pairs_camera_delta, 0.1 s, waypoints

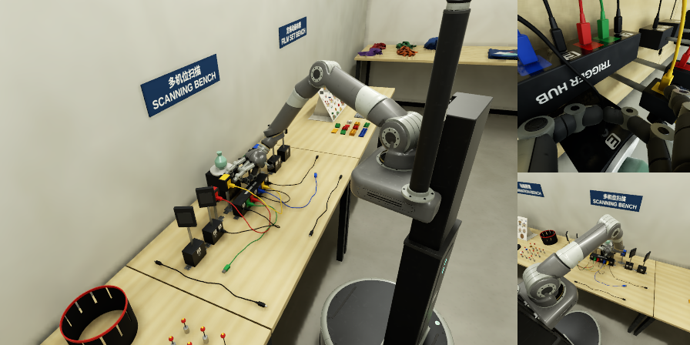R -84 42 1573, -57 82 2, -45 -29 -84, 0, tips 0 -13 159, 30 94 176, 0 7 162, -30 92 178. Base. Camera 956, -8 -85 -52

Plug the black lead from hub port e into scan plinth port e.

position x=-1 y=+2 z=-2 rotation rx=+0.1 ry=-0.2 rz=-0.6 thumb thumb_x=+0 thumb_y=+16 thumb_z=-11 index index_x=+0 index_y=-1 index_z=+1 middle middle_x=+0 middle_y=-25 middle_z=-19 ring ring_x=+0 ring_y=+3 ring_z=-1 | base forward=+0 left=+0 turn_left=+0.0
